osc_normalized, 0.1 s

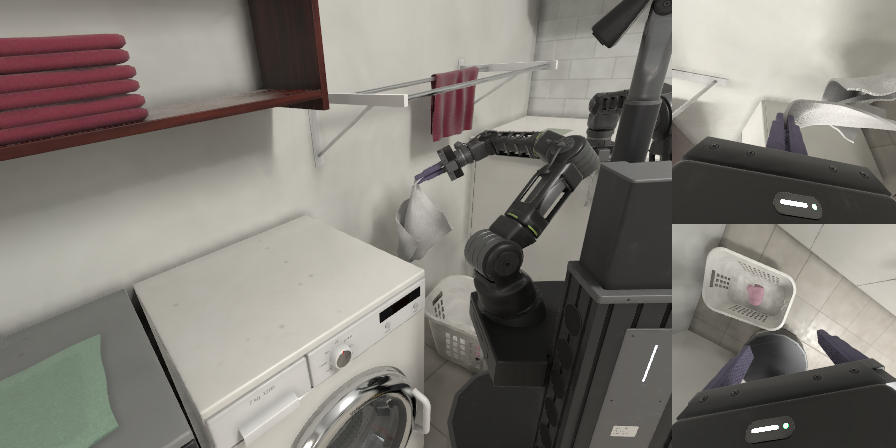R 433 -198 898, 0 0 -100, 0 -100 0, 110. L 509 335 937, 2 90 -44, 0 -44 -90, 4. Camera -745 458 1377, 89 14 -43, 11 -99 -10

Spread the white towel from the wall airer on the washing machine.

[0.000, 0.000, 0.000, 0.000, 0.000, 0.000, -1.00, -0.031, 0.048, -0.019, -0.050, -0.062, 0.080, 0.88]
